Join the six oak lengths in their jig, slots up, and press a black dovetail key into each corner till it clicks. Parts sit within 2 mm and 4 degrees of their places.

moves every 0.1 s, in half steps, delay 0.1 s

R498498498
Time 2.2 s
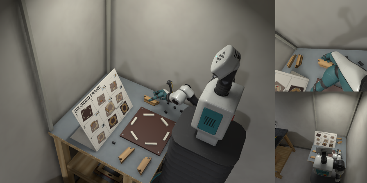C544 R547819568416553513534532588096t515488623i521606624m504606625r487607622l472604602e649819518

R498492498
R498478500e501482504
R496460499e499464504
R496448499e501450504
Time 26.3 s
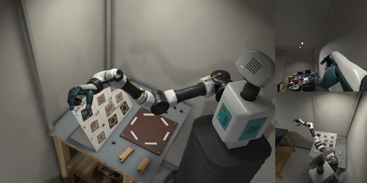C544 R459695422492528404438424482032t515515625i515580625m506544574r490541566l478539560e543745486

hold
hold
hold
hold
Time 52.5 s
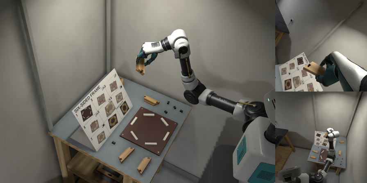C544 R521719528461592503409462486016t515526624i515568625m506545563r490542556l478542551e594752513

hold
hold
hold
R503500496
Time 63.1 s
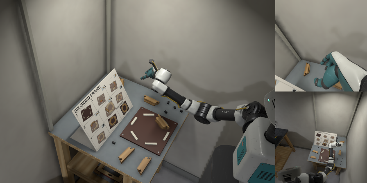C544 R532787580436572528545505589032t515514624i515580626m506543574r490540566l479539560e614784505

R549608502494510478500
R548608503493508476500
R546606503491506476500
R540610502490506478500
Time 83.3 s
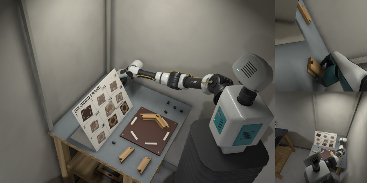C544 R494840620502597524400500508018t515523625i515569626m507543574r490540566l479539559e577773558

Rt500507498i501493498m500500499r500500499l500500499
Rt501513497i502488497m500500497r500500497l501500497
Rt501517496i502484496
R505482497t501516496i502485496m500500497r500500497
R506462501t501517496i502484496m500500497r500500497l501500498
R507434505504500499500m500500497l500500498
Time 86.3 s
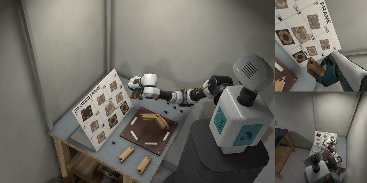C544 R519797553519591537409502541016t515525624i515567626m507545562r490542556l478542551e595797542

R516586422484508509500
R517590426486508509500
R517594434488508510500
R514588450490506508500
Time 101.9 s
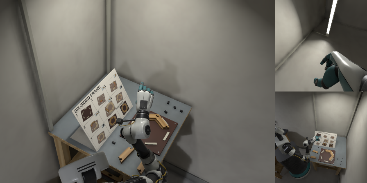C544 R521736497505529595505404529032t515514625i515579625m506543574r490541566l478539560e547818429

hold
hold
hold
hold
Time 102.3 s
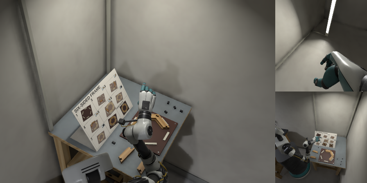C544 R523736497505529595506404529032t515514625i515579625m506543574r490541566l478539560e546819429

hold
hold
hold
hold
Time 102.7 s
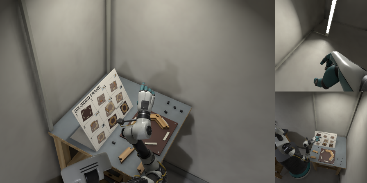C544 R523736497505529595506404529032t515514625i515579625m506543574r490541566l478539560e546819429

hold
R495492497
R497480495e509484496
R497466495e507468493
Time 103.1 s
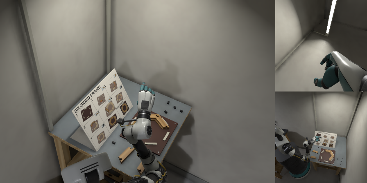C544 R523736497505529596505404529032t515514625i515579625m506543574r490541566l478539560e545819429

R497450495e505454493
R495442495e494448499
R495438497e493446503
R494442499e498448498
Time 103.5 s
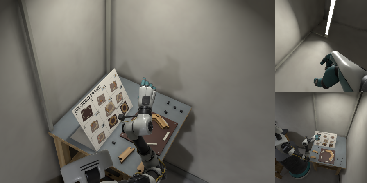C544 R523728496505529596506404529032t515514625i515579625m506543574r490541566l478539560e544811429

R496448499e505450493
R496450499e508452491
R496452497e510454490
R496452497e508454491
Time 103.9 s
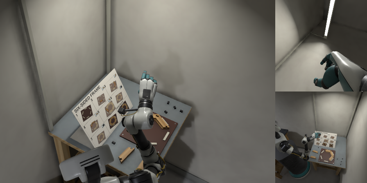C544 R523718497505529596506404529032t515514625i515579625m506543574r490541566l478539560e542802429

R495454497e510454492
R494452499e507454493
R494452499e509452494
R496458499e517456487
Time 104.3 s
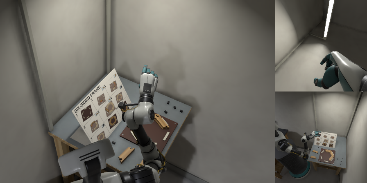C544 R523708497505529595505404529032t515514625i515579625m506543574r490541566l478539560e541793429

R496474499e522470484
hold
R496496497
hold
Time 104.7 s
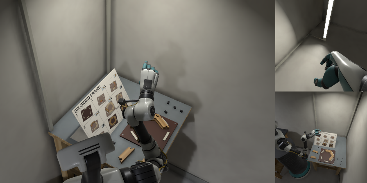C544 R523704497505529595506404529032t515514625i515579625m506543574r490541566l478539560e542787427

hold
hold
R490518498497498493500
R486544497493498484500
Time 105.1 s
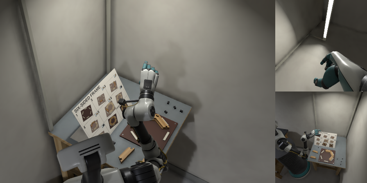C544 R523704497505529595505404529032t515514625i515579625m506543574r490541566l478539560e542787427

R480576496487496475500
R478594496483494470500
R476608495480492467500
R479610494480492466500
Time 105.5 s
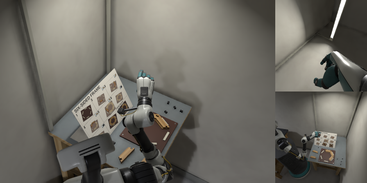C544 R520720497508537593489408537032t515514625i515579625m506543574r490541566l478539560e547792418

R483610493480490467500
R485610491480490469500
R488612487477490471500
R491608484477490471500
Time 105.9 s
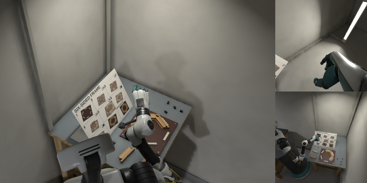C544 R518742495511547588468418548032t515514625i515579625m506543574r490541566l478539560e558795402

R494608480477490471500
R498608477477490471500
R502606472477490473500
R504608468477490473500
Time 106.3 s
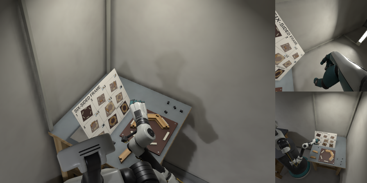C544 R518764491516557581450434556032t515514625i515579625m506543574r490541566l478539560e566794389

R507606463477490473500
R510604459477490473500
R513600454477490473500
R514598450476488475500
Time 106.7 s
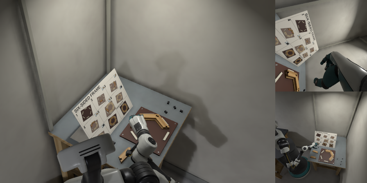C544 R521785483522565573436453561032t515514625i515579625m506543574r490541566l478539560e574789378

R517594446476488475500
R520594443476488475500
R522592439474486475500
R523588437476484475500
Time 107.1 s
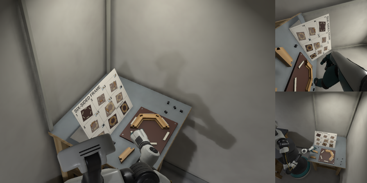C544 R526804472528571564425474561032t515514625i515579625m506543574r490541566l478539560e581782368

R523590437476484475500
R522590441478484477500
R518584453483486484500
R511572467490490490500
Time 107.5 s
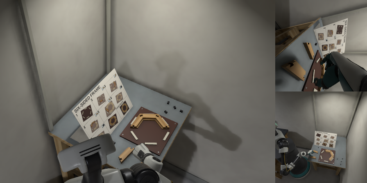C544 R531822459533575557416496555032t515514625i515579625m506543574r490541566l478539560e585776360

R501554484
R493534495496498499500
hold
R493504503
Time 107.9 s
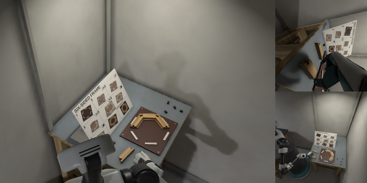C544 R532832456533576555415500552032t515514625i515579625m506543574r490541566l478539560e578782352

R496500501500500500500
hold
hold
R500510502
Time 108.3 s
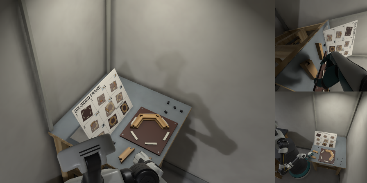C544 R532832456533577555414500552032t515514625i515579625m506543574r490541566l478539560e577783351

R501522504500498500500
R501532504
R498530502
R498526502
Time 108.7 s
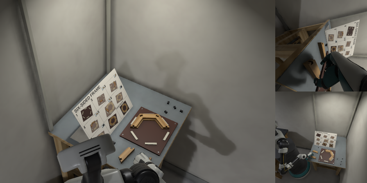C544 R533837456533577555414500551032t515514625i515579625m506543574r490541566l478539560e575784350

R496516501
hold
hold
hold
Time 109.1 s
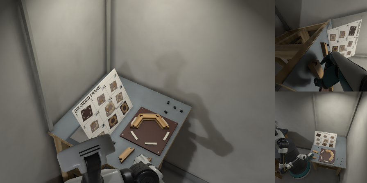C544 R533840456533577555414500551032t515514625i515579625m506543574r490541566l478539560e571787349

hold
R498500502
R497500504
hold
R497498504
hold
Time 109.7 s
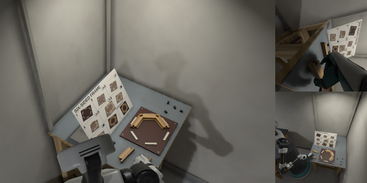C544 R533840457533577555414500551032t515514625i515579625m506543574r490541566l478539560e571787349

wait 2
Rt500505500i500495500
hold
Rt500505500
Rt500505500i500496500
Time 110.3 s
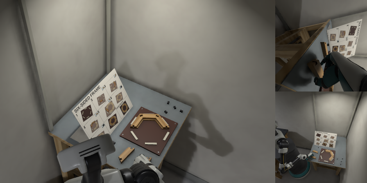C544 R533840457533577555414500551029t515516625i515577625m506543574r490541566l478539560e571787349

Ri500496500
Rt500504499i500496500
Rt499505499i499496500
Rt499504500i499496500
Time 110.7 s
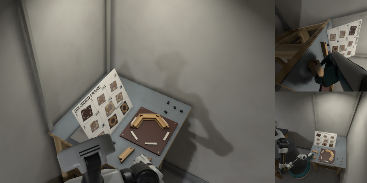C544 R533840457533577555414500551020t516522625i516572625m506543574r490541566l478539560e571787349

Ri500496500
Rt500501500i500497500
Rt501507498i501492498m500500499r500500499l500500499
Rt501513496i502486496m500500497r500500497l501500497
R500490502500500498500t501514496i502485496
R502474502t501515496i502485496m500500497r500500497l501501497
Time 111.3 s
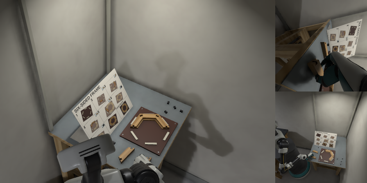C544 R533840457533577555414500551016t515525624i515568625m506543573r490541564l479539558e571787349

R502456509m500500497r500500497l501501497
R503440517m500500497
R507440538498500498500m500500497r500500497l500500498
R514450564497498495500
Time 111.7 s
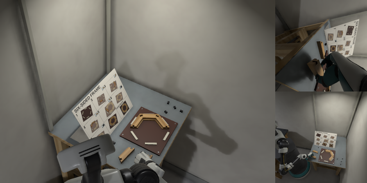C544 R534835457533576555414500551015t515525624i515568625m506543569r490541561l479540555e580781354

R521464590499496496500m500500497r500501497l500500498
R526474603
R534480607500496498500m500500497l500501498
R541482604502496498500m500501498r499501499
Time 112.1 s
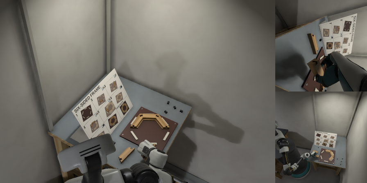C544 R538826473533576555413503549015t515525624i515568625m506543565r490541558l479540552e591768375

R548482599502496498500
R553480592502498498500
R555478584m500501499r500501499l500501499
R556482576502500500500
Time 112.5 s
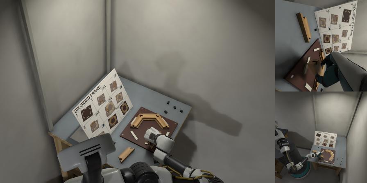C544 R548823492533576556412503547016t515525624i515568625m506544563r490542557l478541551e592764388

R552488565502502502500
R548496554
R540510543500502502500
R529530528500502502500
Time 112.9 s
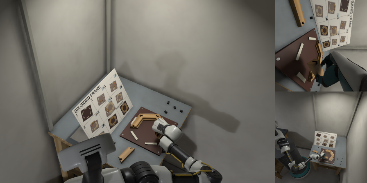C544 R559821505532576557412502548016t515525624i515568625m506545562r490543556l478542551e591764395

R515542515501500504500
R503542505
R496530501
R494514499
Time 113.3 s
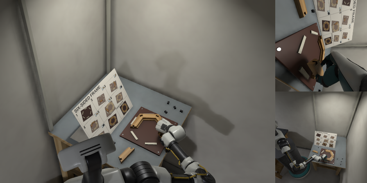C544 R563828510531577557412499548016t515525624i515568625m506545562r490543556l478542551e585773396

hold
hold
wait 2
R499496496
R501494496
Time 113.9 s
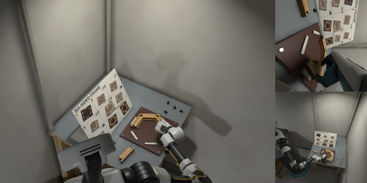C544 R563830510531576557412499548016t515525624i515568625m506545562r490543556l478542551e583775395

hold
hold
hold
R496504497499498504500
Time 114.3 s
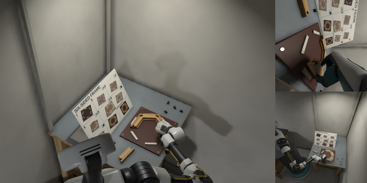C544 R563830509531576557412500548016t515525624i515568625m506545562r490543556l478542551e584774395

R497510495500498508500
R498518498
R498520498
R496520499
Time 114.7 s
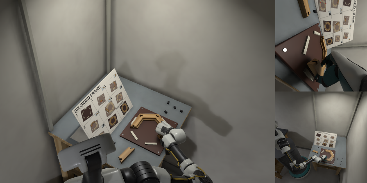C544 R563833509527577557412496547016t515525624i515568625m506545562r490543556l478542551e584775395

R494514499
R494512499
R496508499
R498506498
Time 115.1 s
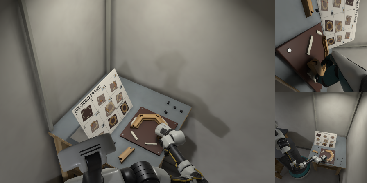C544 R562837509527577557412496547016t515525624i515568625m506545562r490543556l478542551e581778395

R500502498
hold
R500500498500500500500
hold
hold
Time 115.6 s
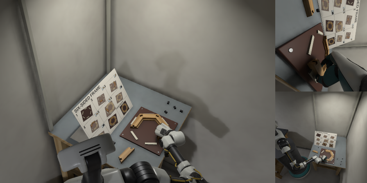C544 R562837509527577557412496547016t515526624i515568625m506545562r490543556l478542551e580779395

Rt502511498i502489498
Rt501504499i501496499
Rt500499500i500501500
Rt500496500i500503500
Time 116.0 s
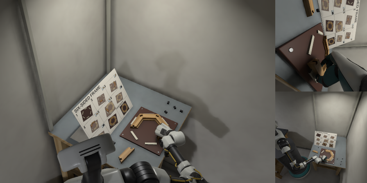C544 R563837509527577557412496547017t515526624i515570625m506545562r490543556l478542551e581779395

Rt500494500i500504500
Rt501489501i500509500m500499505r500500503l500499503
Rt501488501m500498507r500499504
Ri500504500m500499508r500498507l501498506
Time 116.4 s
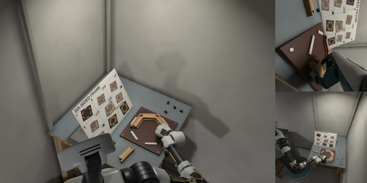C544 R563838509527577557412496547024t514520624i515575625m506545563r490543556l478541551e581779395

Rt500498500i500501500m500500506r500499504l501499503
Rt500501500m500500505r500501504
R496492499t500502500r500500502l500500502
R498476500r500500502l500500503
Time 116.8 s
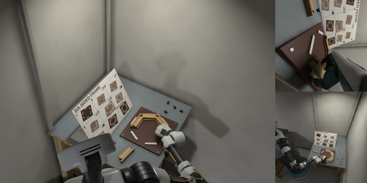C544 R563838509527577557412496547033t515513624i515579625m506543573r490542563l479540556e580779395

R500458500l500500502
R493440496498500502500r500499501l500500502
R481430494495502503500r500499501
R458432487493502507500
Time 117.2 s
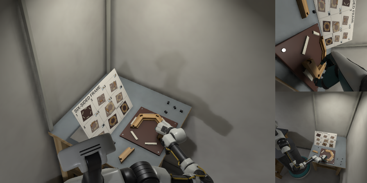C544 R562830509527578556412496547032t515514624i515579625m506543574r490541565l478539559e584774395

R439440480488504508500r500500501
R419456468486502509500
R408466459485502511500
R402478450485502513500
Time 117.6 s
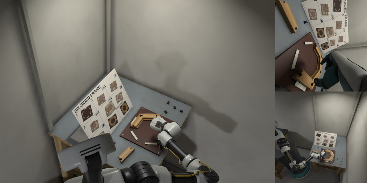C544 R550820504523583550413495549032t515514624i515579625m506543574r490540566l478539560e589767396

R403484446483504515500
R405490442478506516500
R410492441475508515500
R412496438470508517500
